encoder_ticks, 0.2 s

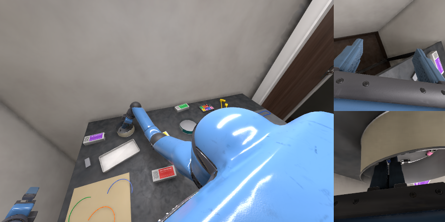R joints 13 43 58 31 -85 -63, 735 -246 21, 35 44 -83, -78 62 0, 8. L joints 6 0 135 0 -80 -146, 548 263 130, 81 8 -58, 40 -79 45, 94. Torso joints 560. Base. Head -46 41. Camera 88 -61 694, 52 -54 -66, -72 -69 0
2191,2534,2709,2397,1080,1336,8,2115,2049,3581,2049,1137,383,94,560,0,0,2048,1521,2518

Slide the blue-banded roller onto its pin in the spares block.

2184,2540,2734,2367,1043,1359,0,2115,2049,3581,2050,1137,383,94,560,0,0,2048,1522,2519
